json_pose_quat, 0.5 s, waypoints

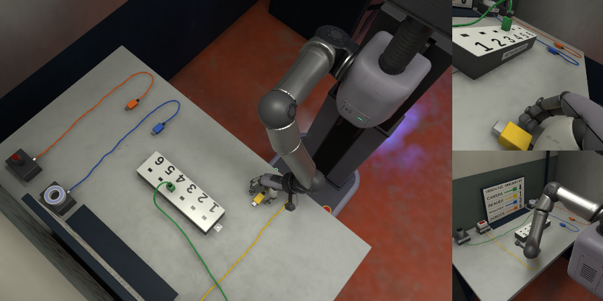R 410 -67 17, 42 0 -91, 1 -100 0, 37, tips 12 15 104, 19 64 105, 5 64 105, -8 34 56. Base. Camera 812 52 1281, -33 -22 -92, -66 75 6
{"arm": {"position": [0.410, -0.067, 0.017], "rotation": [0.001, 0.976, 0.005, 0.217], "gripper": 0.037, "thumb": [0.012, 0.015, 0.104], "index": [0.019, 0.064, 0.105], "middle": [0.005, 0.064, 0.105], "ring": [-0.008, 0.034, 0.056]}, "base": [0.000, 0.000, 0.000]}

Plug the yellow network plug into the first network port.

{"arm": {"position": [0.410, -0.067, 0.016], "gripper": 0.026, "thumb": [0.012, 0.020, 0.104], "index": [0.020, 0.058, 0.105], "middle": [0.005, 0.058, 0.105]}}
